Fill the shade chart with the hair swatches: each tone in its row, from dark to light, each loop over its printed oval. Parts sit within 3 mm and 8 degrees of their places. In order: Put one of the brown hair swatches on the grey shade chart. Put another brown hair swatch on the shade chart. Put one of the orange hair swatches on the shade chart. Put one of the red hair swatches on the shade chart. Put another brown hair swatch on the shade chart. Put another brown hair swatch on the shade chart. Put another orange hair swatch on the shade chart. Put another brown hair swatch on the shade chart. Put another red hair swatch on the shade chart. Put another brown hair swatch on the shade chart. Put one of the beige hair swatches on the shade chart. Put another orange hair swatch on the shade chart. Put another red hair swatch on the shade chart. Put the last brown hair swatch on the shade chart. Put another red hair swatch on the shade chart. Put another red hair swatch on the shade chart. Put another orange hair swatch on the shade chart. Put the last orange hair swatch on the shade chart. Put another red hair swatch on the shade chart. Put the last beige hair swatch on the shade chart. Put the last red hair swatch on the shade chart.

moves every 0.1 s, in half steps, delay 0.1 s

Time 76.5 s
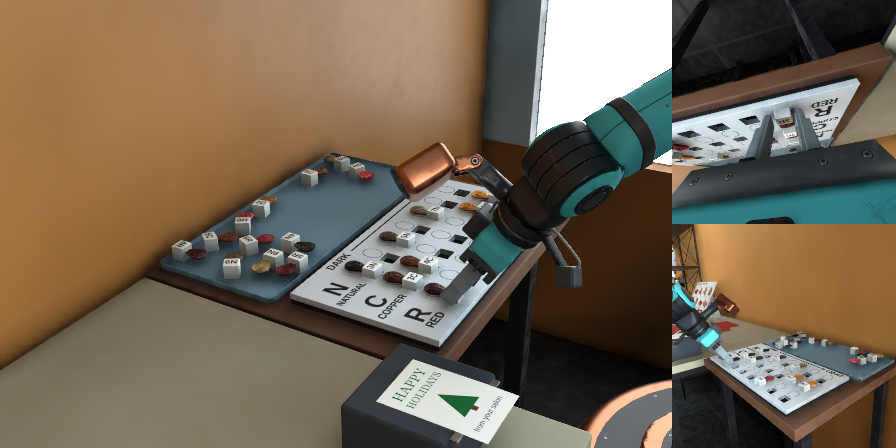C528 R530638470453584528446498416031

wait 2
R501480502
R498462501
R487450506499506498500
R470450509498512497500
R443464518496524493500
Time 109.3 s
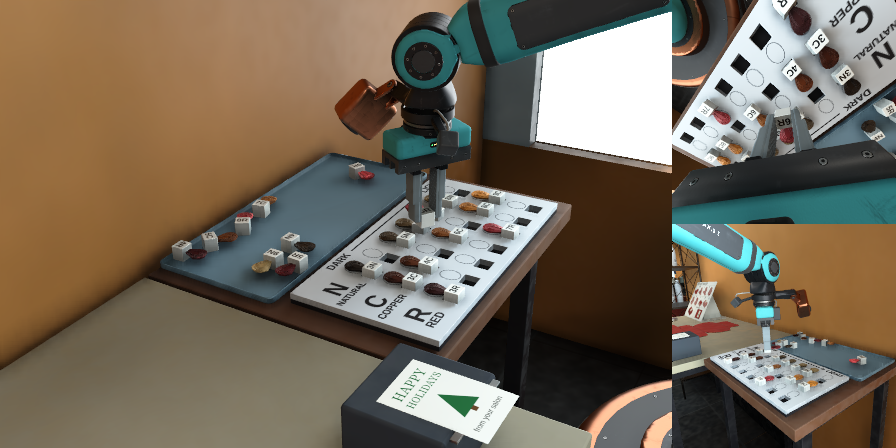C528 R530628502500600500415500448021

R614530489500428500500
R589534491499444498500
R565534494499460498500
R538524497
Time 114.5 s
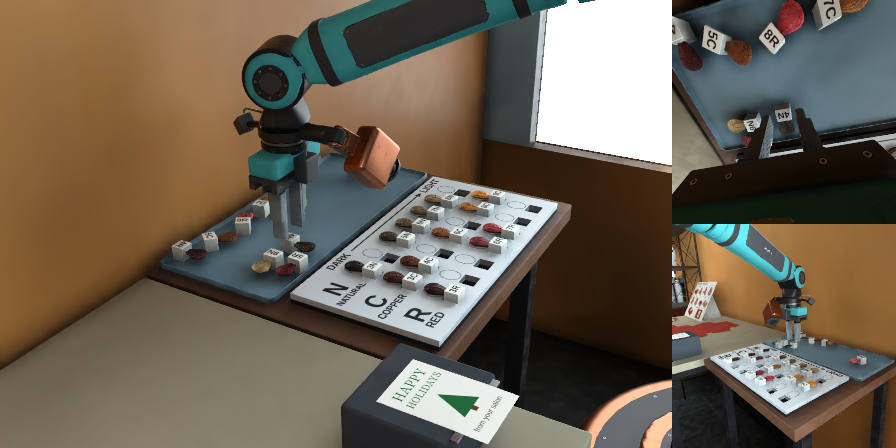C528 R477637509500600500554500584033

R502524499
R502514499
hold
hold
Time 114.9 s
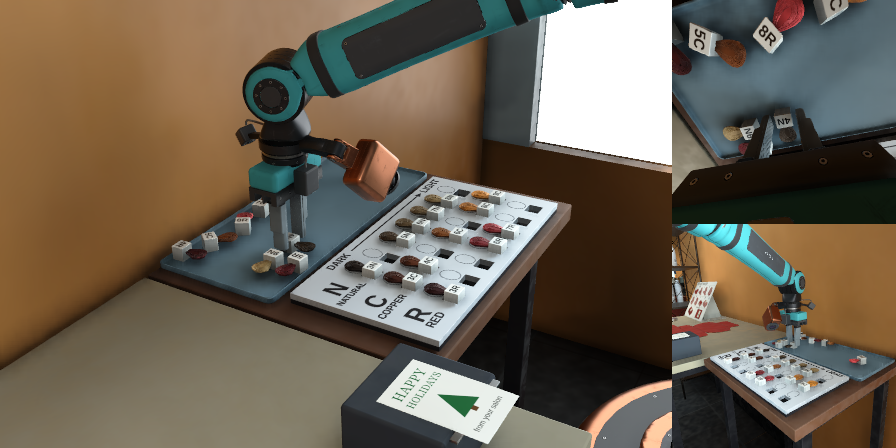C528 R477640509500600500555500583033

R502498499500500500481
hold
hold
hold
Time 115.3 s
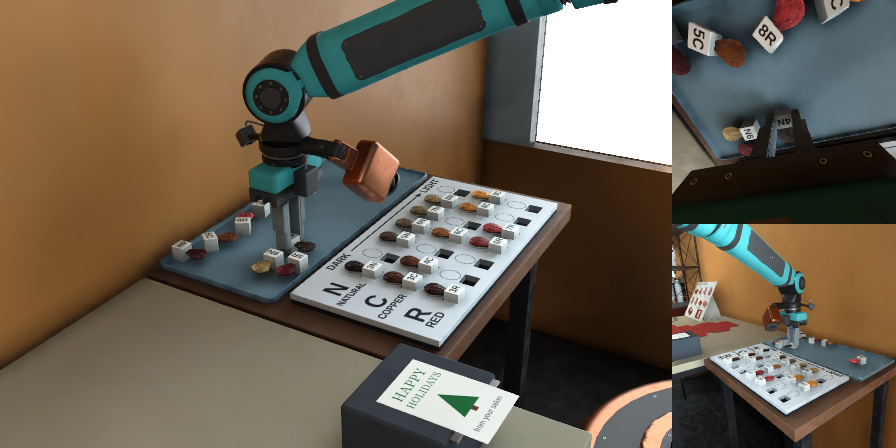C528 R477640509500600500555500583021

hold
R503498501
R503498501500500500490
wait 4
R502480499
R502462499500504500500
R508446497500516500500
R516440495500534500500
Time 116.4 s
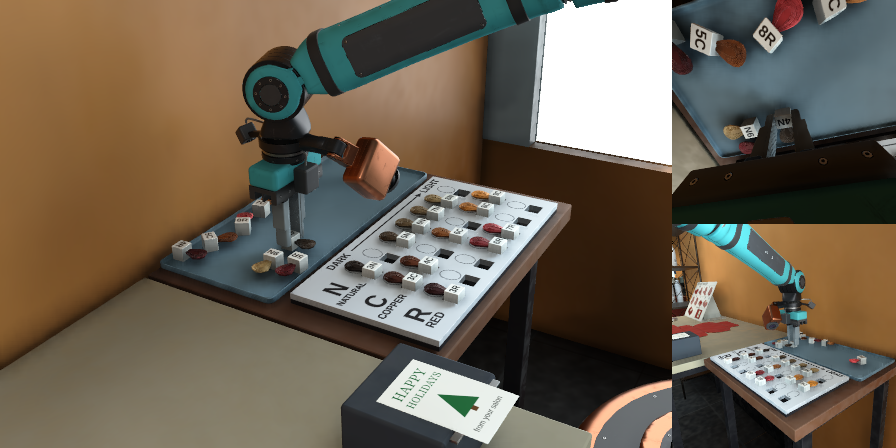C528 R477637509500600500556500583021

R527444490500562500500
R536452486500588500500
R546466483500612500500
R549482480500626500500
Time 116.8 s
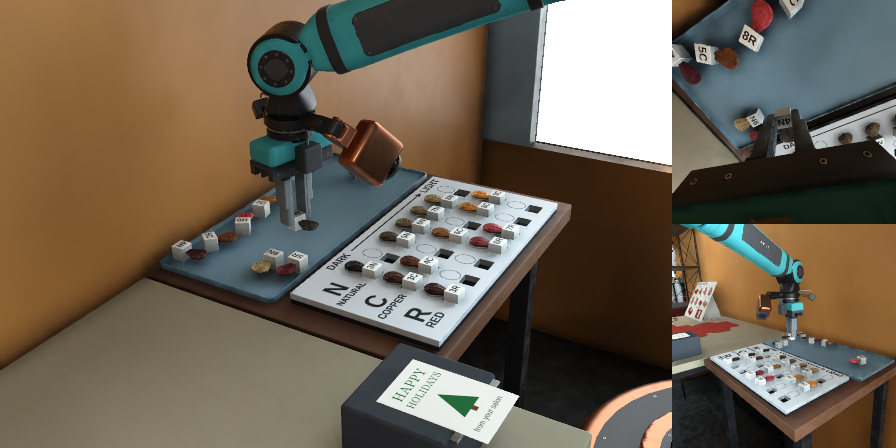C528 R481629508500600500581500559021

R554492480498632501500
R555496479499636503500
R555498479501638502500
R555496479500638500500
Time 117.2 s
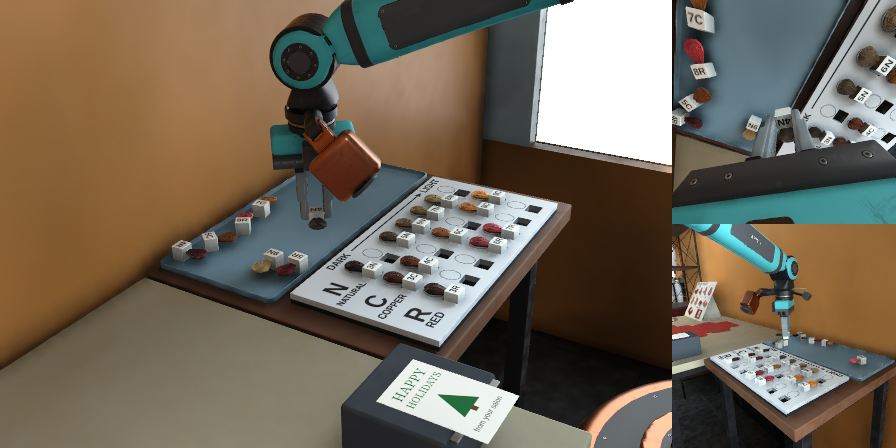C528 R489628505500600500600500490021

R555498479500638500500
R556498481498638501500
R556498481501638502500
R555498479501636502500
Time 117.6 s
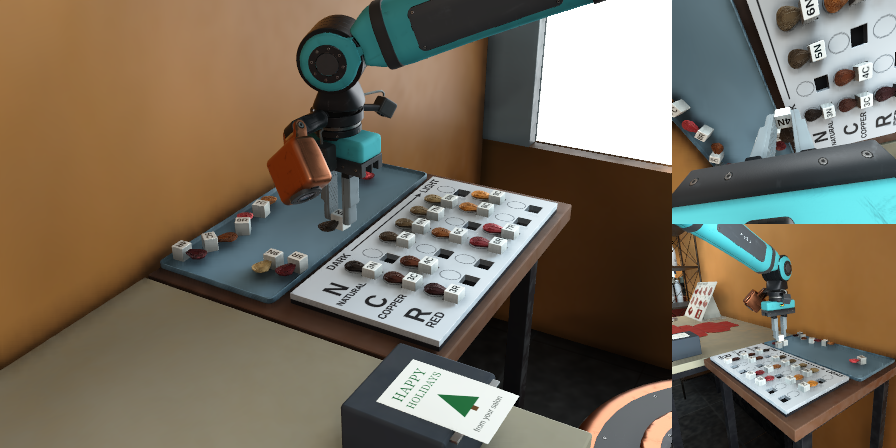C528 R497628501500600500566500424021

R555506479500636500500
R554514480500634500500
R552524481500628500500
R546528483501614502500
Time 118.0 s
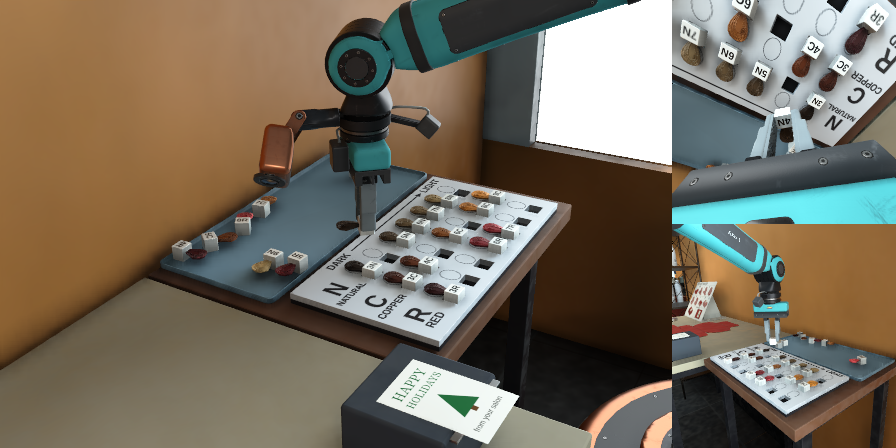C528 R506629498500600500497500400021

R536532486501590502500
R527534490500566500500
R516524495500538500500
hold
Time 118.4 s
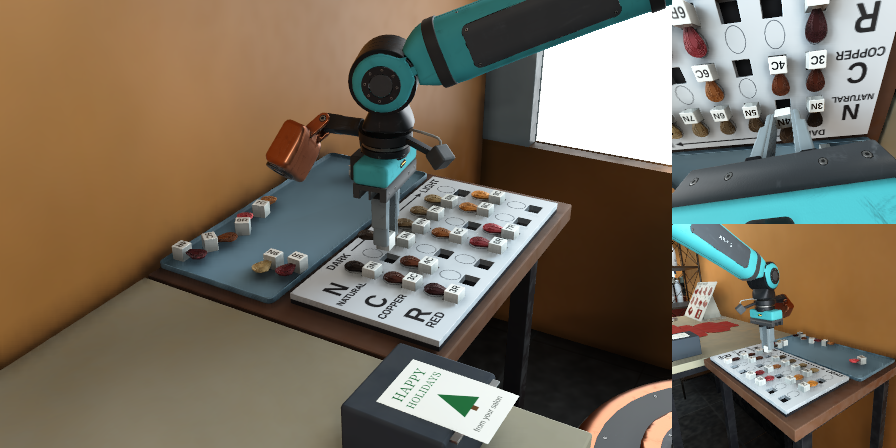C528 R511635496500600500450500413021

R503502498500508500500
hold
R502498499
hold
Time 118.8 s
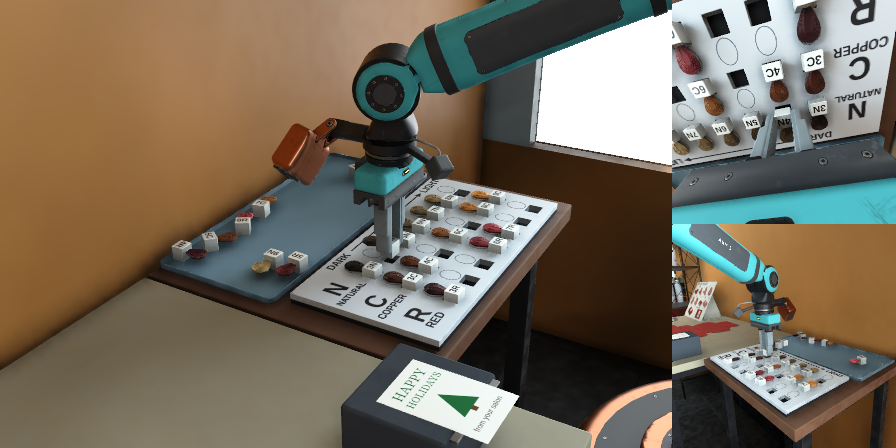C528 R512636496500600500446500416021

hold
R502502499
R502508499500498500500
R502518499
R502522499
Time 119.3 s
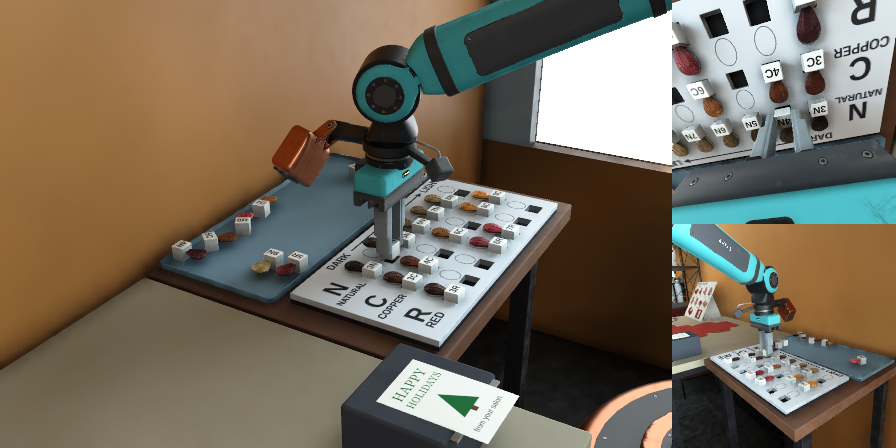C528 R512637496500600500446500416021

R503518501
R503510501500500500512
hold
R500500500
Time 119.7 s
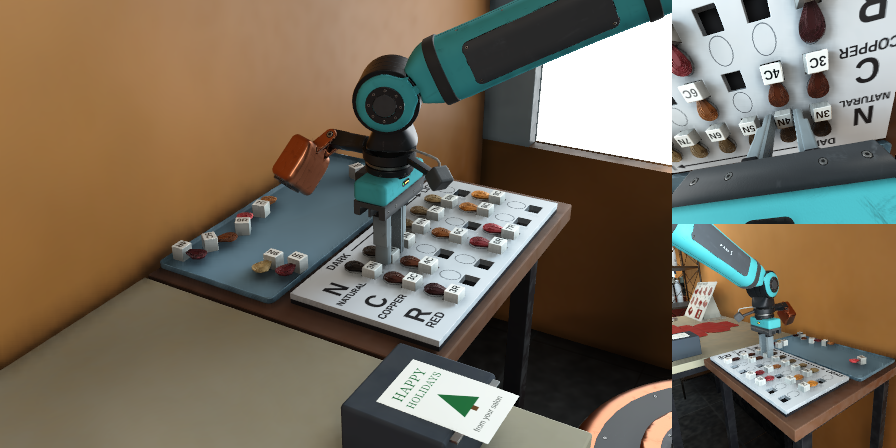C528 R512640496500600500446500416033

hold
hold
hold
R502480499
R500462500501502502500
